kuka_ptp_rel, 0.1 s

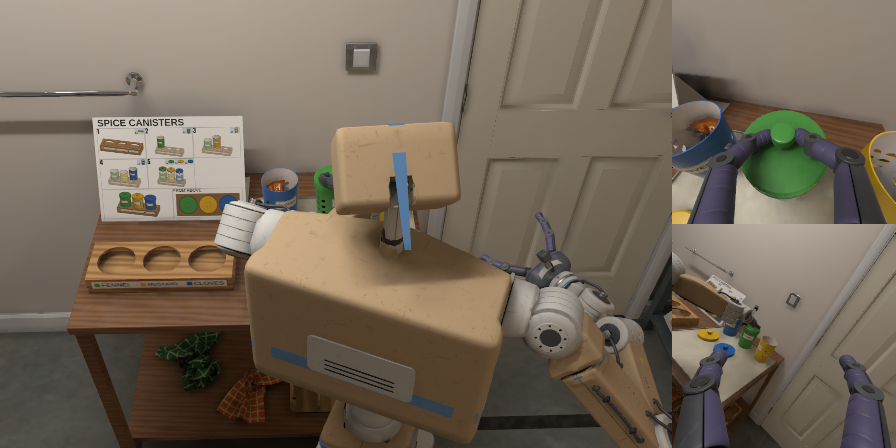R joints -19 48 7 141 -28 -3 119, 355 -181 374, 66 75 -7, 70 -57 43, 126, tips 0 -74 146, 0 74 147. L joints 42 -10 -10 40 51 -24 96, 636 341 167, 68 55 -49, 63 -78 1, 21, tips 0 18 145, 0 -19 146. Torso joints 600. Base. Camera -784 -208 1457, 67 25 -70, 37 -93 1

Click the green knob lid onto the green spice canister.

R: PTP_REL {A1 -0.14, A2 0.09, A3 0.20, A4 0.11, A5 0.04, A6 0.06, A7 0.13}
L: PTP_REL {A1 -0.58, A2 0.93, A3 -2.86, A4 3.51, A5 1.62, A6 -3.69, A7 -0.66}
L: GRIP(5.8)
